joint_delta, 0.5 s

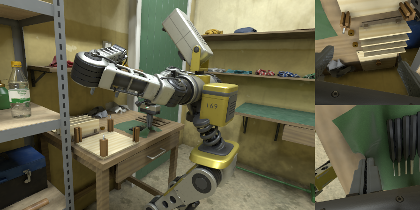R joints 100 9 -105 114 -86 74 14, 297 26 846, 0 0 -100, 100 -1 0, 2. L joints 122 66 -96 126 -88 89 -142, 407 248 1034, 43 1 -90, 33 93 17, 110. Torso joints 332. Base. Camera -298 791 1182, 57 -79 -22, -80 -59 6

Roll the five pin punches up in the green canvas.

R475485470523455477545502 B500500500
